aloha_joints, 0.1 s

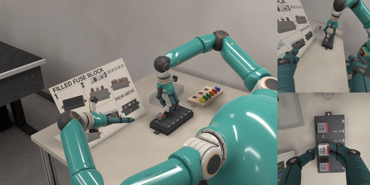R joints 139 51 -96 102 -70 88 72, 475 -84 80, 2 -20 -98, -100 -7 0, 22, tips 0 -20 145, 12 20 146, -12 20 146. L joints 18 91 27 107 147 -69 45, 440 270 195, 18 -88 -44, -94 -29 19, 126, tips 0 75 145, 12 -74 147, -12 -74 147. Torso joints 371. Base. Camera -332 859 814, 64 -60 -47, -70 -72 -4
[0.320, 1.595, 0.479, 1.873, 2.571, -1.198, 0.781, 1.00, 0.000, 0.075, 0.145, 0.012, -0.074, 0.147, -0.012, -0.074, 0.147, 2.429, 0.882, -1.683, 1.781, -1.227, 1.536, 1.257, 0.18, 0.000, -0.020, 0.145, 0.012, 0.020, 0.146, -0.012, 0.020, 0.146, 0.371, 0.000, 0.000, 0.000]

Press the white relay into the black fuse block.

[0.320, 1.595, 0.478, 1.873, 2.571, -1.198, 0.781, 1.00, 0.000, 0.075, 0.145, 0.012, -0.074, 0.147, -0.012, -0.074, 0.147, 2.421, 0.878, -1.684, 1.762, -1.215, 1.542, 1.255, 0.06, 0.000, -0.001, 0.137, 0.012, 0.005, 0.141, -0.012, 0.005, 0.141, 0.371, 0.000, 0.000, 0.000]
